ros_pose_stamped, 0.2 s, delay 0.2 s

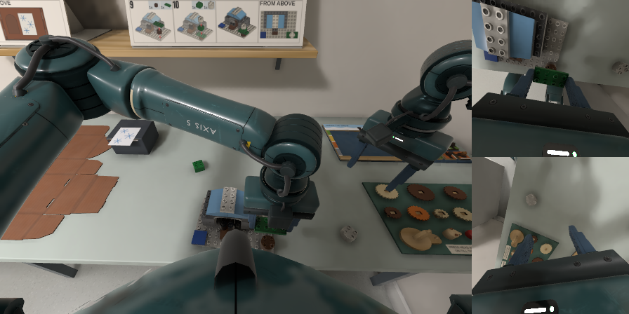R 356 -288 155, 0 -2 -100, 78 62 -1, 71. L 270 -70 100, 0 -1 -100, -10 -99 1, 63. Base. Head 0 46. Camera 110 0 455, 70 0 -72, 0 -100 0
right_pose: {position: {x: 0.3560, y: -0.2883, z: 0.1550}, orientation: {x: 0.434, y: 0.901, z: -0.008, w: 0.004}}
right_gripper: {position: 0.0706}
left_pose: {position: {x: 0.2702, y: -0.0703, z: 0.0998}, orientation: {x: 0.999, y: -0.052, z: -0.002, w: 0.004}}
left_gripper: {position: 0.0626}
base: {forward: 0.0000, left: 0.0000, turn_left: 0.000}
head: {pan: 0.000, tilt: 0.799}

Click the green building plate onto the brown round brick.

right_pose: {position: {x: 0.3559, y: -0.2883, z: 0.1549}, orientation: {x: 0.434, y: 0.901, z: -0.008, w: 0.004}}
left_pose: {position: {x: 0.2605, y: -0.0743, z: 0.0599}, orientation: {x: 0.999, y: -0.051, z: -0.003, w: 0.005}}
left_gripper: {position: 0.0531}
base: {forward: 0.0001, left: 0.0001, turn_left: 0.000}
